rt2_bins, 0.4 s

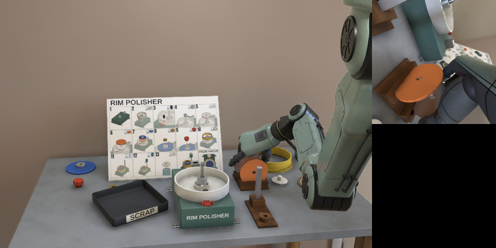R 676 -274 64, 56 -26 -79, 41 91 -1, 59, tips 19 5 149, 19 113 151, 8 53 77, -13 51 69. Base. Camera -268 572 643, 80 -50 -34, -53 -85 1

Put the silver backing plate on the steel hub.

0 128 129 158 135 143 116 158 128 129 128 129 125 127 128 128 128 128 129 127 128 128 128
